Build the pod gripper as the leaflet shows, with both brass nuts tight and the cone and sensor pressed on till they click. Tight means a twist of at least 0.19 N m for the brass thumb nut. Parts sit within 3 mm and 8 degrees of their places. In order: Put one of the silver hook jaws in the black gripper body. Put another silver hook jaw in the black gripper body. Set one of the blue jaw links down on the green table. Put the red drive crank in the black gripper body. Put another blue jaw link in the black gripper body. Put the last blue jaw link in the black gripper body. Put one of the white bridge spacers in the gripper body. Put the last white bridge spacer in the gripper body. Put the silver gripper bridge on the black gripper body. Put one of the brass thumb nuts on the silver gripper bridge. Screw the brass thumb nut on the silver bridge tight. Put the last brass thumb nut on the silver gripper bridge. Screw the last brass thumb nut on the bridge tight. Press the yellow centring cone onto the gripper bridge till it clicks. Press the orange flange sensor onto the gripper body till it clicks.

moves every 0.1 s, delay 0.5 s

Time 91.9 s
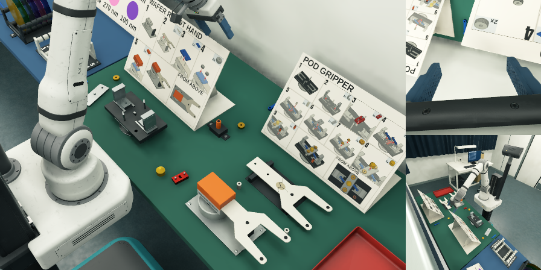C549 R519706529547588503438531572087e443613460

R534519501508527503500
R533521501508527503500
R532524501508527503500
R531527501508527503500
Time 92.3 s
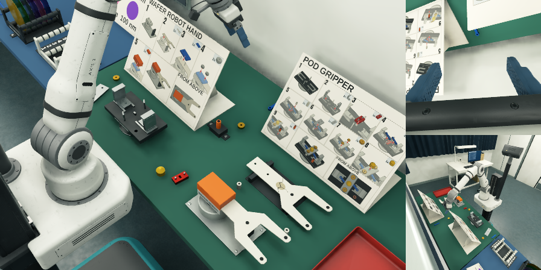C549 R534711529542591497470517594087e454621467

R530531501508526503500
R528535500507526503500
R524541500506526504500
R520546501505525504500
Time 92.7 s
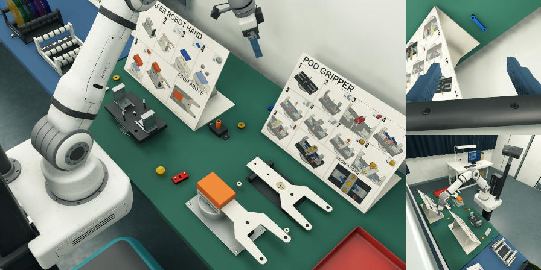C549 R549720530534594493510504599087e467632473

R516550501504522504500
R511551500503519504500
R506551500502515504500
R503549499500512504500
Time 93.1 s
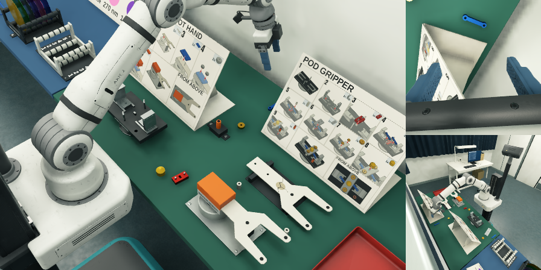C549 R561735530525596491548496588087e480648478

R501543499500508503500
R500534499500504502500
R500523500500502501500
R499515500
